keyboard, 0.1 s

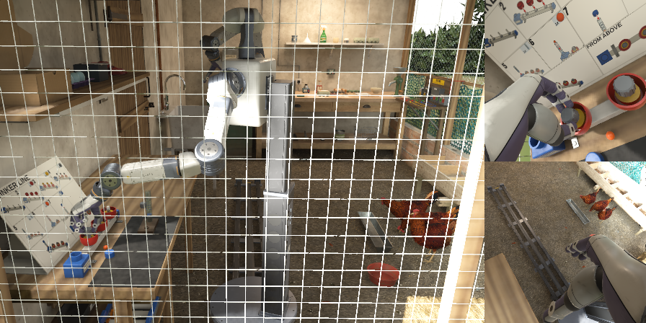R -141 221 2011, -34 92 19, 82 18 55, 96, tips 15 -12 123, 21 106 124, 4 106 125, -13 107 122, -28 104 102. L -521 622 1172, 0 100 0, 100 0 5, 21, tips 14 -28 124, 24 -64 125, 6 -63 125, -11 -43 56, -22 -42 51. Base. Camera 1571, 0 31 95, 100 -1 0

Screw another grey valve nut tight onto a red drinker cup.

L> s1 q1 z4 thumb 0 2 0 index 0 -2 0 middle 0 -2 0
